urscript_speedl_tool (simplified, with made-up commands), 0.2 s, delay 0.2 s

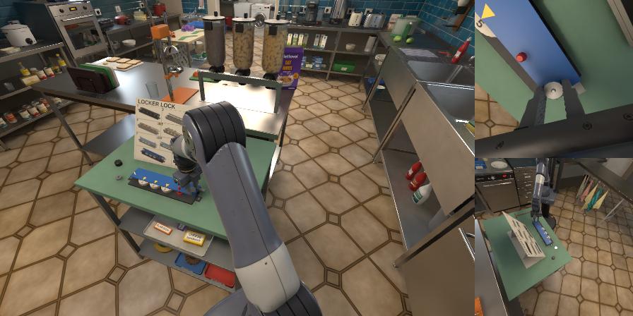R -181 645 529, 0 100 0, 62 0 79, 26. Base. Camera 693, 0 67 74, 100 0 0

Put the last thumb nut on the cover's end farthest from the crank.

speedl(in_tool([0.000, 0.000, 0.000, 0.00, 0.00, 0.00]), a=5)
rq_move(160)
set_base([0.000, 0.000, 0.00])
